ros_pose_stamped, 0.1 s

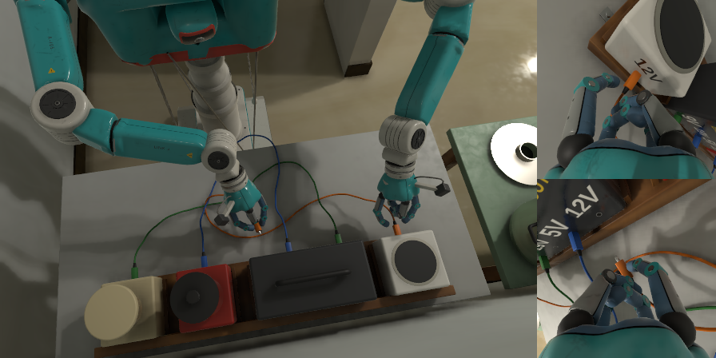R 576 78 50, 56 22 -80, -75 -27 -60, 0, tips 0 17 97, 10 0 123, 0 -16 70, -14 0 126. L 622 400 68, 66 2 -75, 75 2 66, 0, tips 0 -16 96, 21 0 123, 0 16 70, -21 0 123. Base. Camera 744 79 840, -33 6 -94, 16 99 1
right_pose: {position: {x: 0.5758, y: 0.0782, z: 0.0503}, orientation: {x: -0.776, y: 0.544, z: -0.176, w: 0.266}}
right_gripper: {position: 0.0000}
right_thumb: {thumb_x: 0.0000, thumb_y: 0.0169, thumb_z: 0.0966}
right_index: {index_x: 0.0096, index_y: 0.0000, index_z: 0.1231}
right_middle: {middle_x: 0.0000, middle_y: -0.0162, middle_z: 0.0700}
right_ring: {ring_x: -0.0138, ring_y: 0.0000, ring_z: 0.1263}
left_pose: {position: {x: 0.6222, y: 0.3997, z: 0.0680}, orientation: {x: 0.652, y: 0.671, z: 0.254, w: 0.246}}
left_gripper: {position: 0.0000}
left_thumb: {thumb_x: 0.0000, thumb_y: -0.0165, thumb_z: 0.0964}
left_index: {index_x: 0.0215, index_y: 0.0000, index_z: 0.1231}
left_middle: {middle_x: 0.0000, middle_y: 0.0164, middle_z: 0.0703}
left_ring: {ring_x: -0.0214, ring_y: 0.0000, ring_z: 0.1233}
base: {forward: 0.0000, left: 0.0000, turn_left: 0.000}

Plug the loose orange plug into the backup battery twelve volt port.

right_pose: {position: {x: 0.5728, y: 0.0740, z: 0.0638}, orientation: {x: -0.752, y: 0.594, z: -0.166, w: 0.232}}
right_thumb: {thumb_x: 0.0000, thumb_y: 0.0233, thumb_z: 0.0850}
right_index: {index_x: 0.0002, index_y: 0.0000, index_z: 0.1183}
right_middle: {middle_x: 0.0000, middle_y: -0.0172, middle_z: 0.0781}
right_ring: {ring_x: -0.0005, ring_y: 0.0000, ring_z: 0.1203}
left_pose: {position: {x: 0.6222, y: 0.3997, z: 0.0679}, orientation: {x: 0.652, y: 0.671, z: 0.254, w: 0.246}}
left_gripper: {position: 0.0004}
left_thumb: {thumb_x: 0.0000, thumb_y: -0.0231, thumb_z: 0.0852}
left_index: {index_x: 0.0217, index_y: 0.0000, index_z: 0.1231}
left_middle: {middle_x: 0.0000, middle_y: 0.0170, middle_z: 0.0784}
left_ring: {ring_x: -0.0212, ring_y: 0.0000, ring_z: 0.1232}
